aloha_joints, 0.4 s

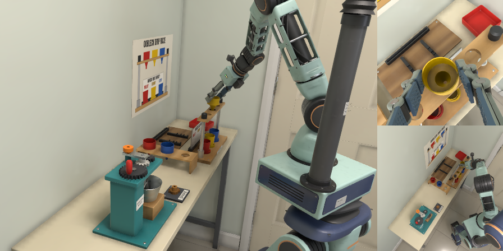R joints -41 29 -65 122 -89 -35 -93, 586 -77 243, 64 5 -77, 8 -100 0, 53. Torso joints 366. Camera -479 879 621, 74 -57 -34, -59 -81 7
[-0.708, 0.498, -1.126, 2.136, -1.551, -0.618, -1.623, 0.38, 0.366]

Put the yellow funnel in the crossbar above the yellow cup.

[-0.660, 0.552, -1.073, 2.156, -1.423, -0.634, -1.734, 0.36, 0.365]
